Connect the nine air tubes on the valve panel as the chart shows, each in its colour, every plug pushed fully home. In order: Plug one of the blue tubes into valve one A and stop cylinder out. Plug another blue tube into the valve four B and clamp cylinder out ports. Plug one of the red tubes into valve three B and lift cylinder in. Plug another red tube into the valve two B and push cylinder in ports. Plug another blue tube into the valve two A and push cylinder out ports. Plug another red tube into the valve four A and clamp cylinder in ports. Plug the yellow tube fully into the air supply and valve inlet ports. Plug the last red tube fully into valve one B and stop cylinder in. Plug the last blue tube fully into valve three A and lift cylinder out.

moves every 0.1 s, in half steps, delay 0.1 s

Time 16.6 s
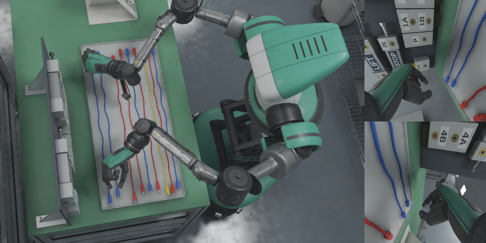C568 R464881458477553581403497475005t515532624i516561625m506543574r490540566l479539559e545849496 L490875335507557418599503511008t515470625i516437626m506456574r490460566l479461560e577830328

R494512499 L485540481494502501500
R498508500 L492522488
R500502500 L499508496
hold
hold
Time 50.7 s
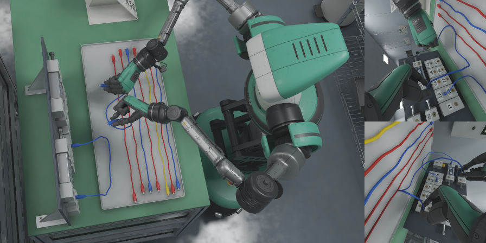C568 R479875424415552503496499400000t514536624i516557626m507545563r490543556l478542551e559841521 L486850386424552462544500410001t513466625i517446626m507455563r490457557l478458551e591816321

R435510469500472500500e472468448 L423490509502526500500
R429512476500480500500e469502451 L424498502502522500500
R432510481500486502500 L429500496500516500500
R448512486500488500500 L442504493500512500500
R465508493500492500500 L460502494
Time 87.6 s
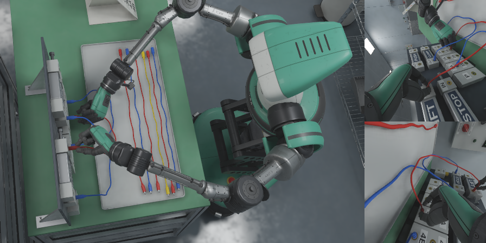C568 R458883399417553483519499402008t515530624i515564626m506543574r490540566l479539559e545837492 L463832355416553484519500402000t517462624i517444625m507456565r490459558l479459552e583828322

hold
hold
Lm500500502r500500501l500500502
hold
R494504499
R493508497
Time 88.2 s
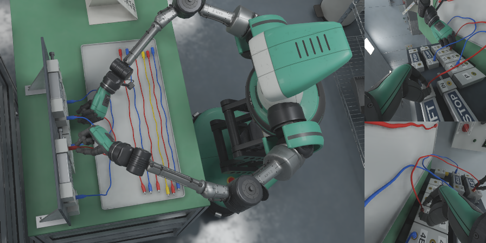C568 R458883399417553483519499402008t515530624i515564626m506543574r490540566l479539559e545837492 L463832355416553484518500402000t517462624i516445625m507456567r490459559l478459554e583828322

R493508497
hold
R494502499
hold
L487506491
R498502500 L497502495
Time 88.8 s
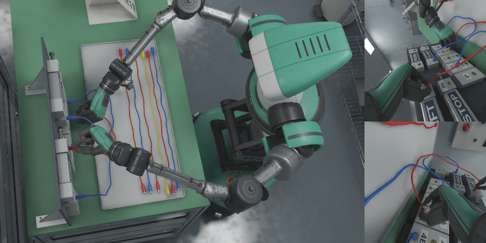C568 R458883399417553483519499402008t515530624i515564626m506543574r490540566l479539559e545838492 L463832355416553484519500402000t517462624i516445625m507456567r490459559l478459554e583828322

R500500500 L506500501
L508498502
R502498498 Lt500493498r500500501
L506498501t500492498i501507498r500499500l501500500
Lt500491497i501508497m500500499r500499499l501500499
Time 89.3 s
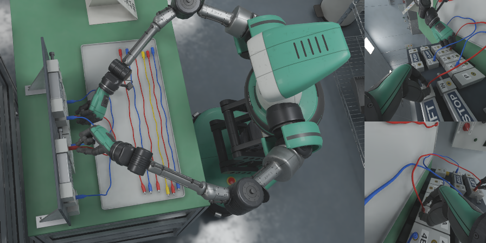C568 R457883399417553484519499402008t515530624i515564626m506543574r490540566l479539559e545837492 L464832355416552484519500402000t515462624i516444625m507456567r490459560l478459554e584827320

Lt501490497i502509497m500500498r500499498l500499498
Lt501490497i502511496m500500497r500500498
Lt502489497r500499498l500499498
R504498501 Li502511496m500499498
R506496503 Li502512496r500499498
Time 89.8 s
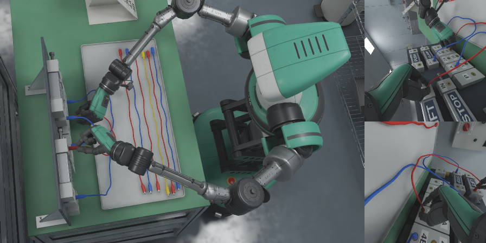C568 R458883399417553483519499402008t515530624i515564626m506543574r490540566l479539559e545837492 L464832355416552484519500402000t515461624i516445625m507456564r490457557l478458552e585827320

R506494503 Lt502489496l500500499
hold
R502498500
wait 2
R500500500t500505500i501494500
hold
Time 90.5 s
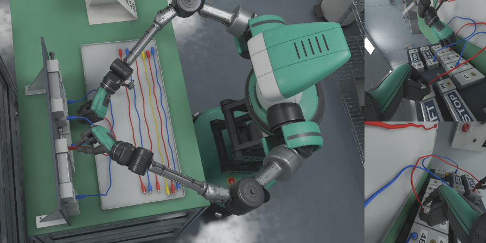C568 R458883399417553483519499402008t515530624i515564626m506543574r490540566l479539559e545836492 L464832355416552484519500402000t515461624i517445625m507455563r490457556l478458551e585827320

R500500498t500505500i501494500
Rt500504500i501494500
Rt500504500i500494500
Rt500505500i501494499
R498500500t500503499
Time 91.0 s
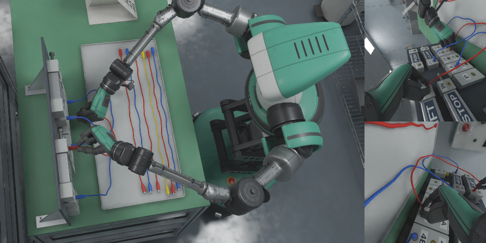C568 R458883399417553483519499402000t515536625i516556626m506543574r490540566l479539559e545836492 L464832355416552484519500402000t515461624i517445625m507455563r490457556l478458551e585827320

R496500501t501511497i502488496m500500498r500500498l500500498 L500500500
Rt501515495i502484494m500500497r500500497l500500497
R496498499t501515495i502484494m500500497
R496498499m500500497r500500497l501500497 Lt501492498i501509497m500500499
Rm500500497r500500497 Lt501491497i501510496
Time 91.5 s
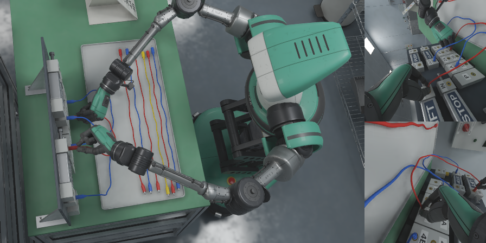C568 R458883399417553483519499402000t516537625i516553626m506543572r490540563l479539557e545837492 L464832355416552484519500402000t515461624i517445625m507455563r490457556l478458551e585827320

Rm500500497l501501498 Lt502488496i502512495
R494500501m500500497r499500497l500500498 Lt501492497i501508497
R490500500 L498500500t501495498i501505498m500500501r499500501l501500501
R487498502500502502500m500500497r500501497l500500498 Lm500501502r500501502l501501501
R484498501
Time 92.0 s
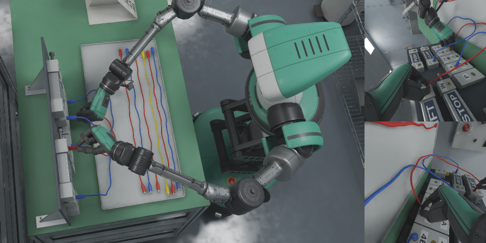C568 R458883398417553483519499402000t516537625i516554626m506543567r490540559l479539554e545838492 L464832355416552484519500402000t515461624i516445625m507455563r490457556l478458551e584828320

R482500500m500500497r500501498l500501499 Lm500501502l500501501
R482502500 L496502499r500500501
Lt501495499
Rm500501499r500501499l500501499
Lt501494499i501506499
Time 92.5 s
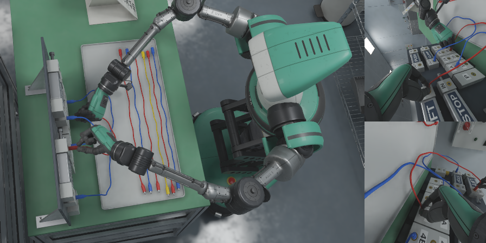C568 R456883398417553484519499402000t517537625i516554626m506544564r490541557l479540552e545839491 L464832355416552484519500402000t515461624i516445625m507456565r490458558l478459553e584828320

Lt501495499i501505499l501500501
Li501506498
R496502501 L496502499t501493498i501507498l501500500
R502502500 L498502500
R502502500 L500502500
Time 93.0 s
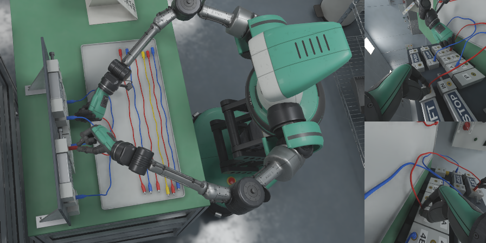C568 R457883398416553484518499402000t516537625i516554626m506544563r490542556l478541551e545839491 L464832355416552484519500402000t515460624i517445625m507456565r490458559l479459553e584828320

Lm500500501
Lr500501501l500500501
L498500500m500500502
Rt500511497i502489496m500501499r499501499l500501500
Rt500507498i501492498m500501500r499501500
Rm500500502r500500501l500500501
R498502500r500500502l501499502
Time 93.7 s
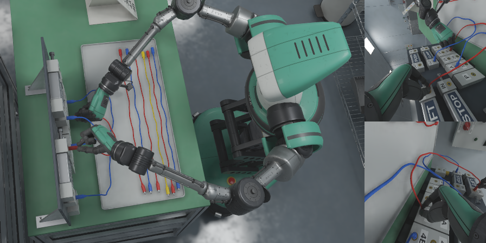C568 R457883398416553484518499402000t515537625i516554626m506545563r490543556l478542551e545838491 L465832355416552484519500402000t515460624i517446626m507456567r490459559l479460554e585827320

Rt500509497i501491497m500499502 Li501507498
Ri501490497r500500501 Lt501494498i501506498m500500499
Rt501511497i502489497 Lr500500499
Rt500512497i502488496m500500499r500500499l500500499
Rt501510497i502490497m501500500r500500499l500500499 Lt501495498i501505498r499500500
Rt500504498i500498498m500500504r500499502l500500502 Lt500501499i499499499m500500503r500500502l500500502
Rt500496499i499507499m500499507r500497504l500499504 Lt500507500i499493500m499500506r500500504l500501504
Rt499494499i498513500m500499508r500498507l501498507 Lt500509501i498492500m499499505r500501503
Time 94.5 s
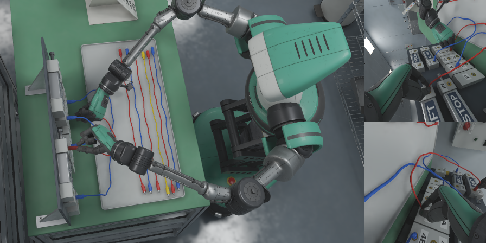C568 R457883398416553484518499402000t515536625i516553626m507544566r490542558l478541553e545838491 L464832355416552484519500402000t515461624i517445625m507456567r490459560l479460554e585827320

Rt500494499i499514499m500500506 Lt500509501i499492500m500500502r500500502l500500503
Rt500496500i499507499m500500502 Lt500504500i499496500m500500502r500500502l500500502
Ri500500499m500500501r500500502l500500501 Li500498500r500500502
Ri500498500 Lr500500502
Rt500501500 Lm500501501
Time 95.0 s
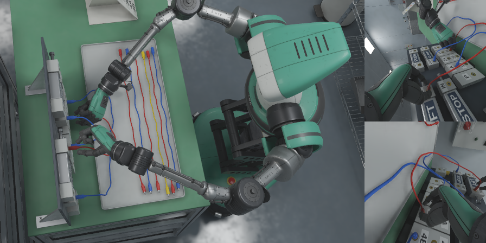C568 R457883398416553484518499402009t515530624i515564625m507543574r490540566l479539559e545838491 L464832355416552484519500402008t515470624i515437625m506456574r490459565l478460559e585827320

Lr500501501
R510492502i500499500 L512494502500498500500r500501501e513486494
R527482505500502500500 L533484507500496500500
R538478512500504500500e517438509 L546478507500492500500
R538476512500508500500e515466525 L547478507500488500500
R536488513500510498500e508502534 L542488506500488500500
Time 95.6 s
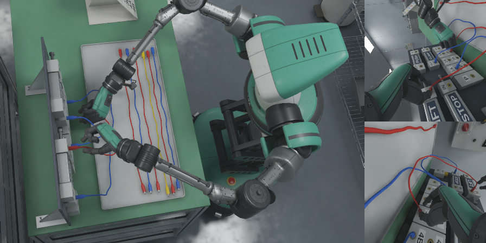C568 R461881399416552485517499401008t515531624i515564625m507543574r490540566l479539560e547830492 L469829356417552481522500403008t515470624i516437625m506457574r490460566l478460559e590824317

R528488514500510498500 L535494507500488500500
R526484513500510500500 L534492505500486500500
R542480516500516500500 L547488507500480500500
R562474526498526500500 L566490509500472500500e552452494
R566468537498532502500 L570498508500464500500e552458494
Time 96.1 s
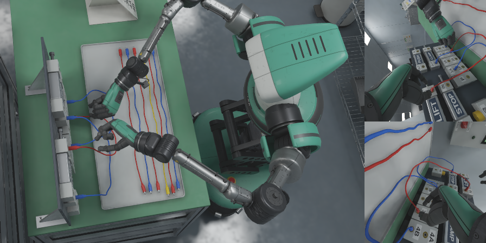C568 R470877403415553494507499400008t515531624i515563625m507543574r490540566l479539560e549833502 L480827357420552470535500406008t515470624i516437625m506457574r490460566l478460559e599818313

R559472544500534502500 L565508502502462500500e532482492
R546486548500536500500 L551524498502462498500e512506490
R533490551500536500500 L540530492502460500500e505504495
R525494558500536498500 L534540490500460500500e498500502
R523494561500534498500 L533540490500462502500e489506502
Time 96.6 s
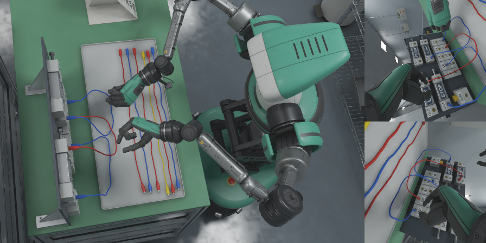C568 R484871416417552519476497403008t515531624i515563625m507543574r490540566l479539560e553834511 L496831356434552446564501423008t515470624i516437625m506457574r490460566l478460559e607813311

R520498567500534500500 L531548488500462500500e481510502
R513502568500536500500 L525554485500462500500
R507504569500536498500 L521558484500462500500
R505506570502536498500 L518564481500460500500
R502506574502536498500 L516564481500460500500
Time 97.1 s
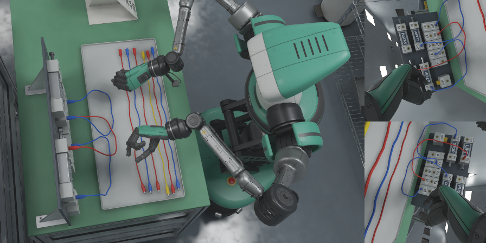C568 R489870434426553543448496415008t515531624i515563625m507543574r490540566l479539560e557834516 L505844352455552427586502449008t515470624i516437625m506457574r490460566l478460559e603815312

R502508572500534498500 L516568481500462500500e465502524
R502512572500534500500 L516568481500462500500e464502526
R501514567500536500500 L514568480500462500500e460508527
R500518563500536500500 L512568480502462500500e458514528
R499522559500534498500 L512570482502462500500
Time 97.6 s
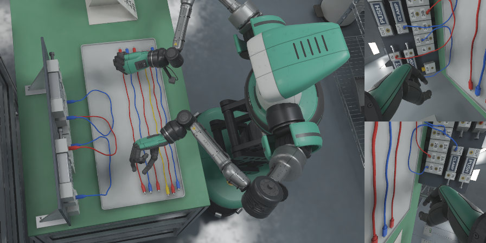C568 R490873454443553563424495435008t515531624i515563625m507543574r490540566l479539560e559836520 L510862346483552416598503482008t515470624i516437625m506457574r490460566l478460559e594816318

R500530553502534498500 L511572484500462500500
R499536545500534500500 L509572487500464500500
R498538530500528500500e485508483 L504564491500470500500
R499534516500520500500e485504481 L501548494500478500500
R501522506502512500500 L500528498500488500500
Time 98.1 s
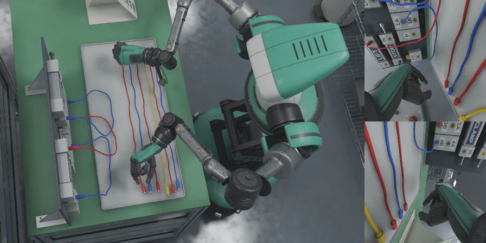C568 R490881467465554576408496460008t515531624i515563625m507543574r490540566l479539560e557839519 L513880342511553416599504515008t515470624i516437625m506457574r490460566l478460559e582824325

R502510500
hold
L502498500500500500500
hold
hold
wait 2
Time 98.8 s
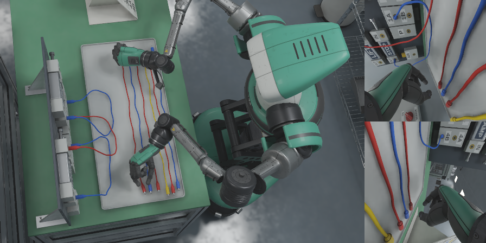C568 R490884468469553579406496465008t515531624i515563625m507543574r490540566l479539560e556839517 L513884342515553416598504520008t515470624i516437625m506457574r490460566l478460559e580825327

R500498500
hold
R500498500
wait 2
R502514500500496500500 L500516500500504500500
R502530498500494500500 L500534498500506500500
R502536500500494500500 L500540498500506500500
R500532500 L500534500500506500500e496508499
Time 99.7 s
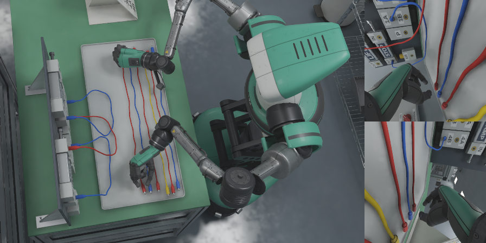C568 R490888468466553578407496463008t515531624i515563625m507543574r490540566l479539560e556840517 L513888342513553416598503517008t515470624i516437625m506457574r490460566l478460559e580827326

R502526500498498500500 L500524500
R500518498 L500516500
R498512500 L500512500
R496508499 L496510499
R498506500 L496506499
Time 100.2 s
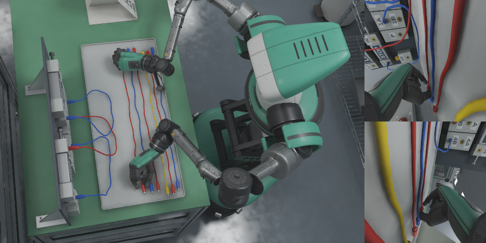C568 R490893468465554577408496461008t515531624i515563625m507543574r490540566l479539560e556843517 L513894341511553416599503515008t515469624i516437625m506457574r490460566l478460559e579829327

R500504500 L498504500
R500504500 L500504500
Lt503500500
Rt502499501 Lt503500501
Rt503499501
Rt502501500i500498500 Lt503498501i500502501
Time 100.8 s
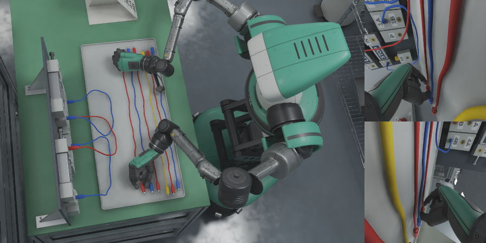C568 R490894468465554577408496461007t513531624i515563625m507543574r490540566l479539560e555843517 L513894341511552416599504515008t513470624i515437625m506457574r490460566l478460559e578830327

Rt502505500i501496500 Lt502494500i500504500
Li501505500
Rt502505500i501495500 Lt502493499i501507499
R500504500500500500500t502505500i501494500 Lt502494500
Rt502505500i501493500 Li501508500
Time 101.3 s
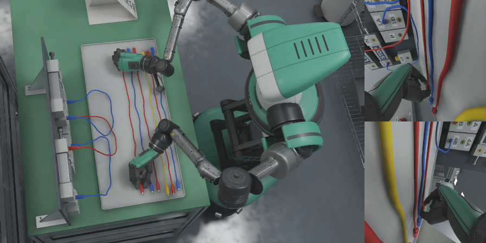C568 R490894468465554577408496461003t514535624i515562626m507543574r490540566l479539560e555843517 L512894342511552416599504515002t514465625i515438626m506457574r490460566l478460559e578830327

R500504502t501501500i501492499 Lt502498499i501505498
Rt501505498i501492497 Lt502493497i502510496m500500498r500500499l501500499
Rt502510497i502488496m500500497r500501498l500501498 L500504498t503488495i503514494m500500497r500500497l501500497
Rt503515495i503485494r500500497l501500497 Lt502487496i502515495m500500497
Rm500500497r500500497l501501497 Lm500500497r500500497
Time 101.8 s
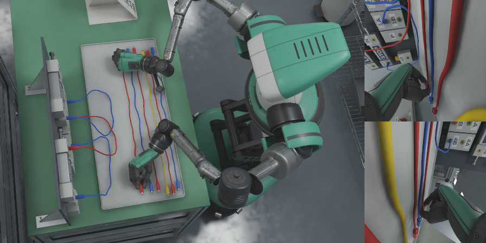C568 R489894468465554577408495461000t514536624i516559626m507543574r490540565l479539559e555843517 L512894341511552416599504515000t514462624i516440626m506457573r490460565l479460558e578830327

R500502500m500500497r500500497l501501497 Lt502489496m500500497r500500497l500500498
Ri502485495m500500497r500500497 Li503515495m500500497l500500498
Rm500500497r500500497l500500498 Lm500500497r500500497l501499498
Rm500500497r500500497l500500498 Lm500500497r500500497l501499498
hold
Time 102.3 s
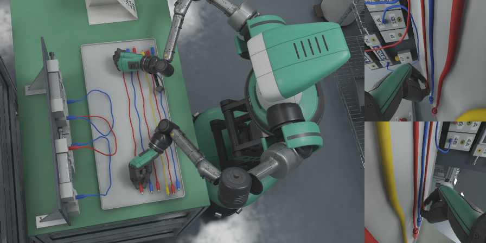C568 R489894468465554577408495461000t514537624i516559626m507544569r490540561l479540555e555843517 L512894341511552416599504515000t514462624i516440626m506456568r490460560l479460554e578830327

R502500500m500500497r500501497l500501498 L502502500m500500497r500499498l500500498
R502494500 L502494500
R500482500m500500497l500501498 L502484500
R500464500t501509497i502489496m500501498r500501499 L500466500t501490497i501512496m500499498r499499499l500499499
R500454500t500506498i501492498r499502500e507476505 L500454500t501494498i500508497
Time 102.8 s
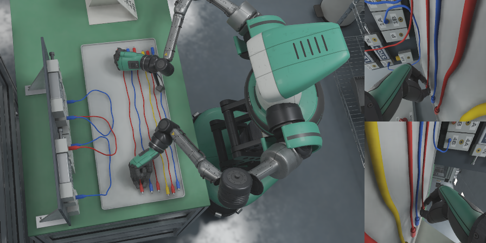C568 R489891468465554577408496461000t514537624i516558626m507544564r490541557l478541552e556843517 L512892342511553416599504515000t514463624i517441626m506456564r491459558l479460552e579829327

R502466500t501507498i501493498m500501501l500500501e504482501 L502466498t501495499i500506498m500499500r499498500l500499500
Rr500501501 Lm500500501l500500501
Rm500500502r500500501 Lt501493498m500501502r500499501
Lr500500501l500501501
hold
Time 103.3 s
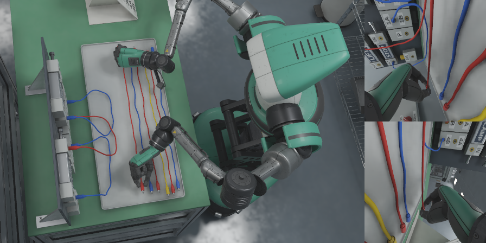C568 R490886468465554577408496461001t514536625i516558626m507545565r490542558l478542552e557840518 L513886341511553416599503515000t515464624i516442626m507456565r490458558l478459552e581827325

hold
R501480496500486500500 L501486506502514500500e514486491
R502462490502474500500 L500474512502530502500e529476479
R505450485502468500500t501509498i501492498r500500501l501499501 L500468522502536502500
R506448479500466500500t501508498i501493498 L499474528502538502500
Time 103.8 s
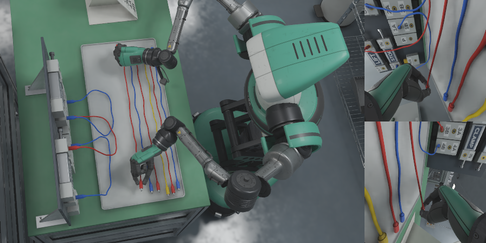C568 R489881466456553573413496451001t514536625i516558626m507545566r490542558l478541552e559839521 L512883343499553415600504502000t515464624i516441626m507456565r490458558l478459553e584824323

R503448474500466500500t501509497i501492497 L493482533502538502500
R500446469500466500500t501510497i502490497m500500499r500500499 L491484537502536502500
R500444467500466498500t501511496i502489496r500500498l500501499 L488484540502536502500
R501442465500466498500t501513496i502488496m500500498r500501498l500501498 L490486543502536502500e519492485
R501440462500466500500t502514495i502487495r500501498 L489488545502538502500m500500501e516494489
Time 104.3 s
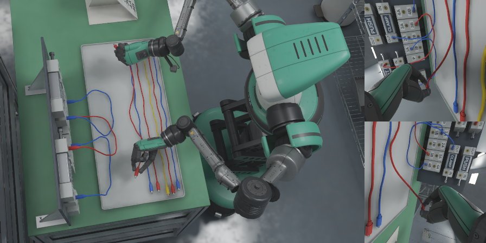C568 R489866458436553556433497426000t514536624i516558626m507545565r490542558l478541553e566836527 L508878353470554421595506469000t515464624i516441626m507456565r490458558l478459553e590822318

R501440462500466500500t502515495i502486495 L489490547502538502500t500492498i501508498e514498489
R502440460500466500500m500500499 L486490548502536502500t500491497i501509497m500499499r500500499e510502490
R500442459500468500500 L486492548502536502500t501490497i502510497m500499498l501499499e508504491
R496440456500468500500 L483492548502538502500t501488496i502512496r500499498e507504493
R494440456500466500500 L481492547502538502500t502487496i502512496m500500498l500499499
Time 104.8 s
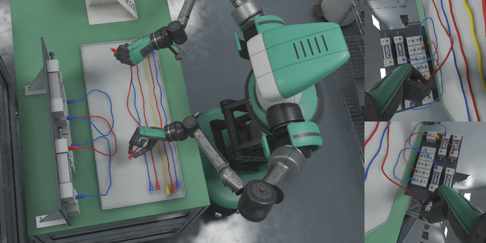C568 R489851446422552535458498409000t514537624i516558626m507545563r490543556l478542551e568833529 L504876367445553436579508439000t514463624i516442626m507455564r490458558l478459552e593821316

R490442457500466500500e498482491 L475496546502536500500t502486495i502513495
R484444458500466500500e494478487 L469496545502536500500l500500499
R474448456500466498500 L463498542502538502500
R466452457500466498500 L456502538502538502500t502487496
R452456456500466500500 L443504532504538503500
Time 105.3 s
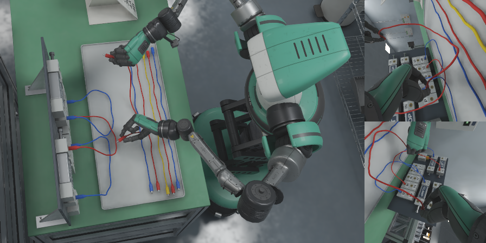C568 R484836434416553510487499401000t514537624i516558626m507545563r490543556l478542551e567828525 L495874379426553458554510417000t514463624i516442625m507455563r490457556l478458551e592822315

R439460458500466502500 L430508527504538503500
R426472461500470500500 L415510518502536502500
R419480466500474500500 L404514510502534502500
R423490475500480500500 L408516500502526500500
R434496483500486502500e466510444 L422516495502518500500
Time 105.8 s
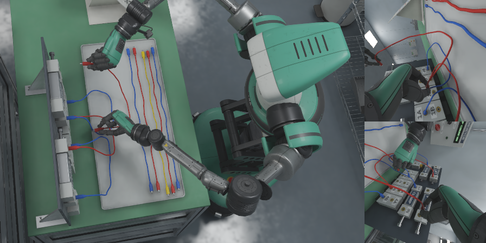C568 R466828422416554488514499401000t514537624i516558626m507545563r490543556l478542551e556827512 L474877386416552484525511404000t514463624i516442625m507455563r490457556l478458551e585826321

R453500491500490502500e479502459 L440508492502512502500
R469500494e485504471 L461506492
R484498497500498502500t502513496i502488496 L480502496500502500500t502488496i502510497
Rt502509498i501492498 L494502499500502500500t501492497i501506498
Rt502508498i501494498m499500501 Lt501493498i500505499m500500501l501500501
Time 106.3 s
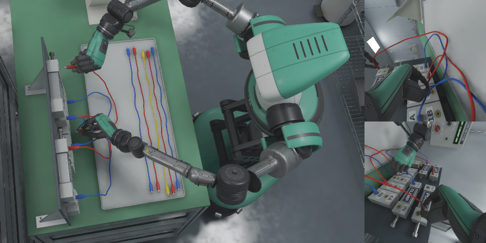C568 R457828420417553482520499402000t514536624i516558626m507545563r490543556l478542551e550829501 L462879384415552491518512402000t514463624i516442626m507455563r490457556l478458551e577829329

Rr500499501l500500501 Lt501494498m500500502r500501501
Ri501493498m500500502 Lr500501502l501501502
Rr500499502 Li501507498m500500502
R500500500 L500500500
R498508500 L496510499
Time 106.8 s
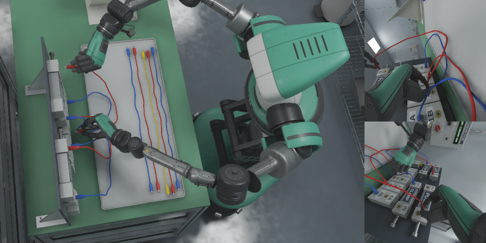C568 R457828420417553482520499402000t514536625i516559626m507545565r490542558l478542552e550829501 L462879384415552491517512402000t514463624i516441626m507455565r490458558l479459553e577829329

R496518499502500500500 L493518497500502500500
R492520498l501499501 L491520496
R490514498 L489514496
R488506498 L488508498
R488502498 L488502498
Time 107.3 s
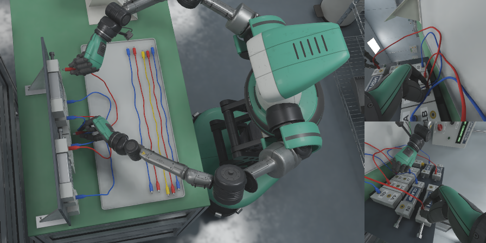C568 R455832420417553483520500402000t514536625i516559626m507545565r490542559l479541553e549831501 L460883384415552492517512402000t514463624i516441626m507455565r490458558l479459553e576832330

R488500498 L488500498
R488500498 L486500497
R492498500500500502500
R494500501t500508497i501492497 L494498497i501508497
Rt500510497i501490497r500501499 Lt501492498i502510497
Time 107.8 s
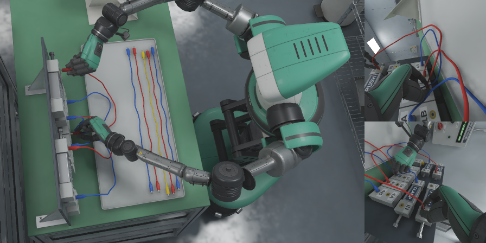C568 R452832419417553482520499402000t515537625i516559626m507545565r490542559l479541553e548831498 L458883383415552492516512402000t515463624i516441626m507455565r490458558l479459553e574833332

R496502499t501511496i502489496m500500499l500501499 Lt501491497i502511496m500500499r500499499l500499499
Rt501512496i502488496m500500498r500501498 Lt501489497i502512496m500500498r500499498
Rt501513496i502487496l500501498 Lt501488496
Rt501515495i502486495 Lt501486495i502514495l500500499
Rt501516494i502485494 L496500497500502500500i502515495m500500499
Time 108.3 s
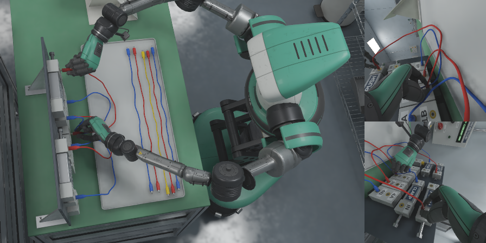C568 R452832419417552482520499402000t515537624i516558626m507545563r490543557l478542551e548831498 L457883383415552492516512402000t515463624i516442625m507455564r490457557l478458552e574833332

R494502501500500502500r499500499 L494500497500504500500t501485495r500500499
R492502500i503485495 L493500497t502486495
R490502500 L491500496
L489502496
R490504500 L489504494
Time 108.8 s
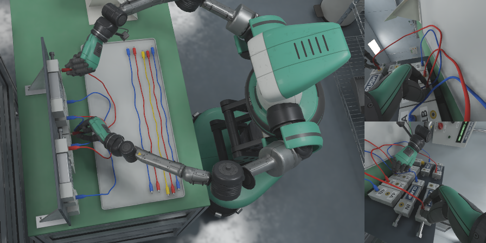C568 R452832419416552482521499402000t515538624i517559626m507545563r490543556l478542551e548832498 L457883383415552494514512402000t516463624i516442626m507455563r490457556l478459551e573833333

hold
R490504500 L491502494
hold
hold
R490506500500498500500 L489500492500502500500
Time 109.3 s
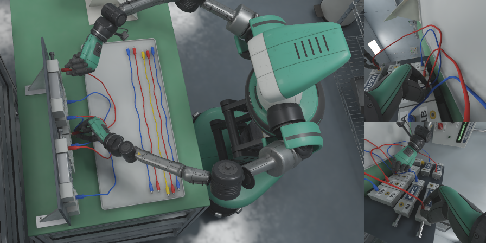C568 R452832419416552482521499402000t515538624i517559626m507545563r489543556l478542551e548832497 L457883383415552494514512402000t516463624i516442626m507455563r490457556l478459551e573834333

R487506502500496500500 L489500492500504498500
L487502491
R485504501
L487504493
hold
